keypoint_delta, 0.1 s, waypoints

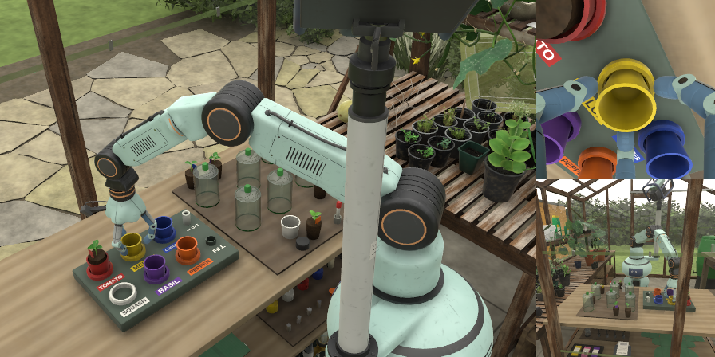R -335 1000 1053, 0 100 -1, 30 1 95, 57, tips 0 -36 146, 31 18 146, -32 18 147. Base. Camera 1076, 1 60 80, 100 -1 0

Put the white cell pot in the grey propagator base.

R520450500499500496501500504t500497500i502501500m498501500 B500500500
